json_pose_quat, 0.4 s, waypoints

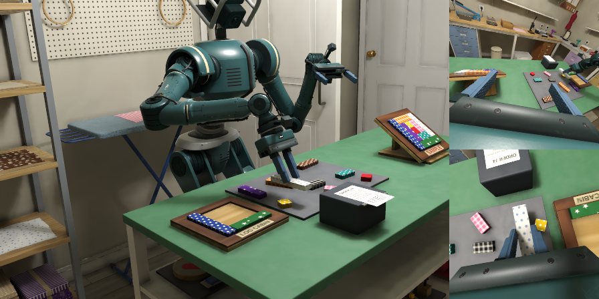R 551 -375 79, 48 -7 -87, -16 -99 0, 28. L 429 178 260, 78 -56 -28, -58 -82 5, 110. Base. Camera 1146 -1352 481, -62 74 -27, 78 63 -5
{"right": {"position": [0.551, -0.375, 0.079], "rotation": [0.018, 0.965, -0.077, 0.250], "gripper": 0.028}, "left": {"position": [0.429, 0.178, 0.260], "rotation": [0.199, 0.767, -0.229, 0.566], "gripper": 0.110}, "base": [0.000, 0.000, 0.000]}

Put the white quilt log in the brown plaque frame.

{"right": {"position": [0.503, -0.459, 0.094], "rotation": [0.017, 0.966, -0.071, 0.250], "gripper": 0.000}}
